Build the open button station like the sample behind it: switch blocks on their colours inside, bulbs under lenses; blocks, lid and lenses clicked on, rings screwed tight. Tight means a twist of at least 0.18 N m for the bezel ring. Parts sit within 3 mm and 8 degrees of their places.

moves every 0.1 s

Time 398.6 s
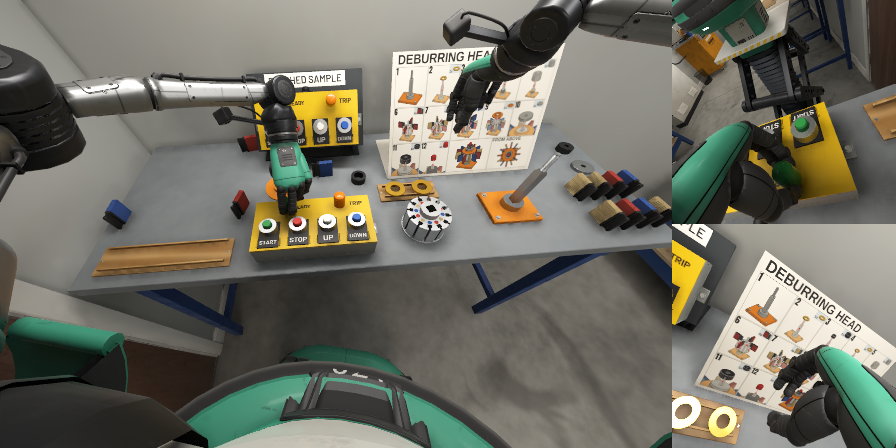C555 R563565362500600500514500599024t515527625i524567626m506567626r490540566l479539559e610514269 L470597336487599495467500594017t517470624i524437625m506438623r490457556l478459551e416526308 E509549

Li497521492
hold
L497523500
Lt504460480i495519492m499518492
L497522499t503462482i495517493m499517493
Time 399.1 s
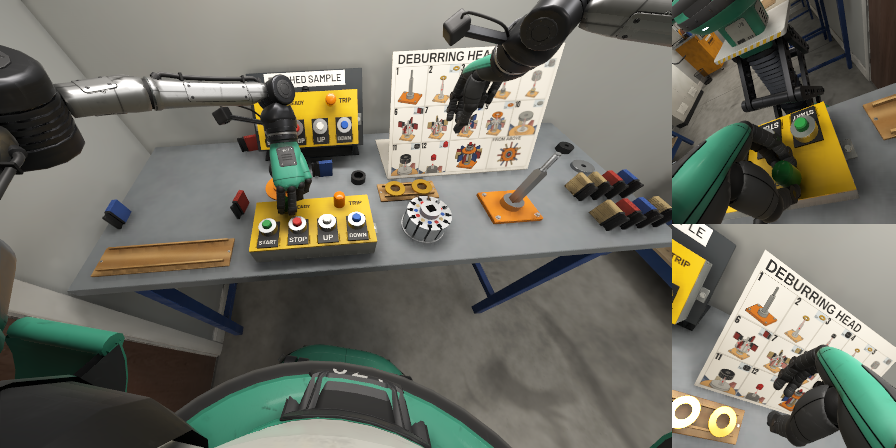C555 R563565362500600500514500599024t515527625i524567626m506567626r490540566l479539559e610514269 L469597336487599496467500594017t517470624i526438625m506438623r490457556l478459551e416526308 E509549

L498515500t503464484m499516494
L498508500e502500501
L499502500t503463483i496518493m500517494
L499498500
L500498500
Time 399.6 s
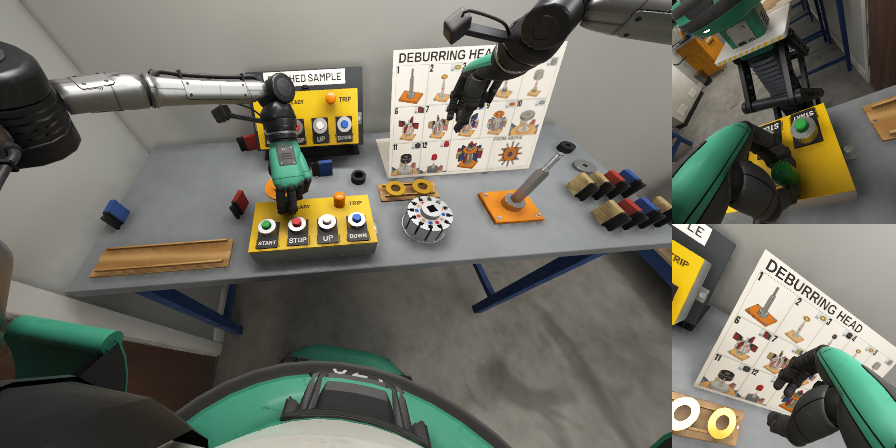C555 R563565361500600500514500599024t515527625i524567626m506567626r490540566l479539559e610514268 L469596334487599494467501594016t516469624i525438625m504438624r490457556l478459551e416525306 E509549

Lt504465484i496517493m502516492
Lt504468487i497517494m502515493
Lt503470488i497516495m501514494
Lt503471489i497515495
Lt501485496i498507498m500507497
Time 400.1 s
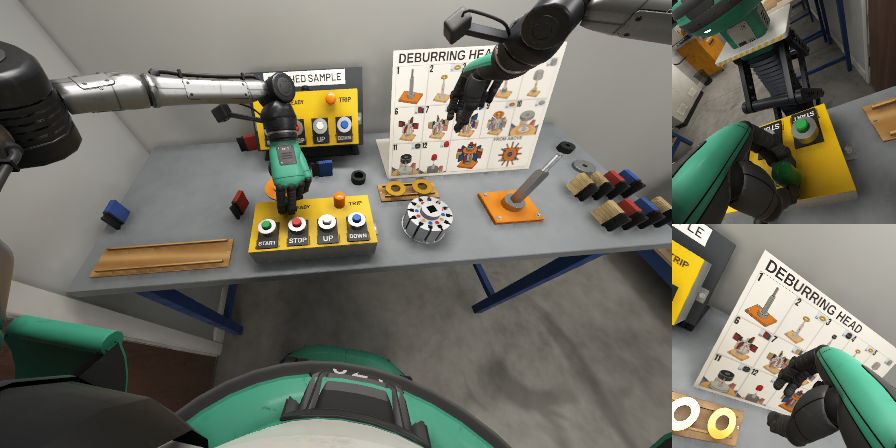C555 R563565361500600500514500599024t515527625i524567626m506567626r490540566l479539559e610514268 L469596335486599494467501594017t515470624i524437626m505438625r490457556l478459551e416525306 E509549

L499501500t500500499i500500499m501500500
Lt500501500i500499500m501499500
Lt500501500i500498500m500498500
Lt500501500i500498500m500498500
Lt500502500i500498500m500497500
